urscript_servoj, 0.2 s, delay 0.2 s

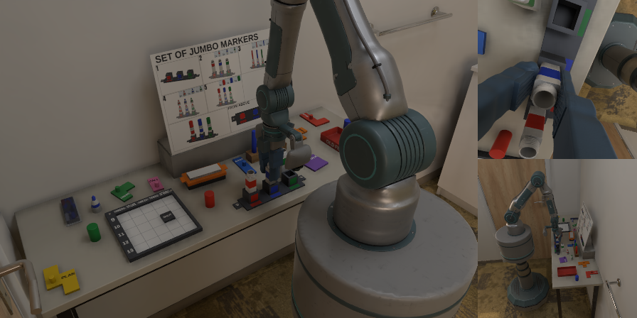R joints 17 36 134 -1 10 -95, 390 -110 70, -1 0 -100, -98 20 1, 23. Torso joints 251. Base. Camera -233 610 784, 60 -56 -57, -70 -72 -2
servoj([0.2946, 0.6310, 2.3355, -0.0127, 0.1819, -1.6515])
rq_move(189)
set_torso([0.251])
set_base([0.000, 0.000, 0.0000])

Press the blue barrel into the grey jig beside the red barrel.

servoj([0.2930, 0.6318, 2.3351, -0.0119, 0.1820, -1.6512])
rq_move(155)
